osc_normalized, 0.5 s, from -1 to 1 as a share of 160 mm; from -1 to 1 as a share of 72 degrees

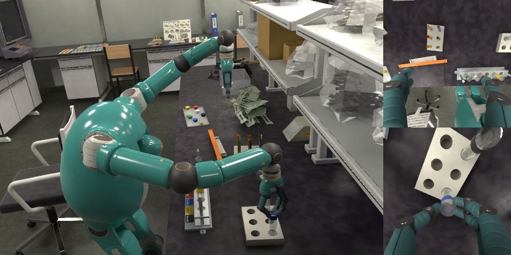R 612 -242 923, 4 0 -100, 85 53 4, 19, tips 0 -18 144, 12 18 145, -12 18 145. L 478 289 1202, 0 -1 -100, 0 -100 1, 126, tips 0 75 145, 12 -74 147, -12 -74 147. Base. Camera 465 -1198 1702, -10 90 -42, 99 8 -8

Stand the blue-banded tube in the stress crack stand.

[-0.058, 0.073, 0.412, 0.000, 0.000, 0.000, 0.93, 0.000, 0.000, 0.000, 0.000, -0.006, -0.003, 0.000, -0.007, 0.004, 0.000, 0.000, 0.000, 0.000, 0.000, 0.000, -1.00, 0.000, 0.000, 0.000, 0.000, 0.000, 0.000, 0.000, 0.000, 0.000, 0.000, 0.000, 0.000]
